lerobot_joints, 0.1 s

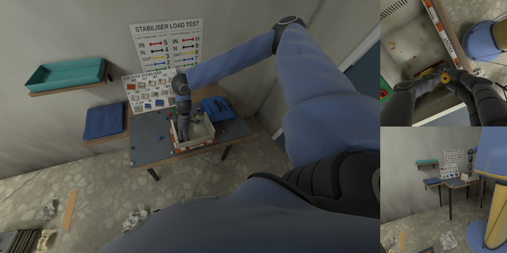R joints 95 35 -113 126 -71 -8 31, 564 -130 899, -1 0 -100, -85 53 1, 11, tips 0 -17 176, 15 17 178, -15 15 178. Torso joints 766. Base. Head -17 53. Camera 128 -28 1574, 58 -18 -80, -30 -96 0
{"j1.pos": 95.1, "j2.pos": 35.1, "j3.pos": -113.0, "j4.pos": 126.3, "j5.pos": -71.3, "j6.pos": -8.1, "j7.pos": 30.9, "grip.pos": 7, "thumb_x.pos": 0.0, "thumb_y.pos": -17.4, "thumb_z.pos": 175.9, "index_x.pos": 15.2, "index_y.pos": 17.2, "index_z.pos": 177.6, "middle_x.pos": -15.2, "middle_y.pos": 15.5, "middle_z.pos": 178.0, "t1.pos": 766.3, "forward.pos": 0.0, "left.pos": 0.0, "turn_left.pos": 0.0, "pan.pos": -17.2, "tilt.pos": 52.6}

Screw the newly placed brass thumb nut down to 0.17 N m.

{"j1.pos": 95.0, "j2.pos": 35.1, "j3.pos": -113.0, "j4.pos": 126.2, "j5.pos": -71.3, "j6.pos": -8.1, "j7.pos": 31.2, "grip.pos": 0, "thumb_x.pos": 0.0, "thumb_y.pos": -8.5, "thumb_z.pos": 173.0, "index_x.pos": 15.2, "index_y.pos": 10.7, "index_z.pos": 175.5, "middle_x.pos": -15.2, "middle_y.pos": 8.0, "middle_z.pos": 175.3, "t1.pos": 767.1, "forward.pos": 0.0, "left.pos": 0.0, "turn_left.pos": 0.0, "pan.pos": -17.2, "tilt.pos": 52.6}
